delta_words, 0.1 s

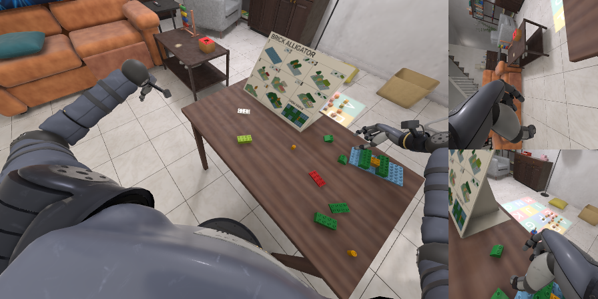R 551 502 364, -41 90 17, 36 -1 93, 37, tips 15 11 124, 15 82 125, 6 43 74, -10 40 63, -21 39 59. L -350 430 568, -56 82 11, -19 0 -98, 34, tips 15 -13 124, 15 -80 125, 6 -44 74, -10 -40 66, -21 -39 59. Base. Camera 572, 0 84 54, 100 0 0

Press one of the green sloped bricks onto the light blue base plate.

R left 32 down 7 away 31 ccw 5 tipleft 2t500500500i500500500m500500500r500500501l500500501 L right 0t500500500i500500500m500500500r500500500l499500500 B500500500
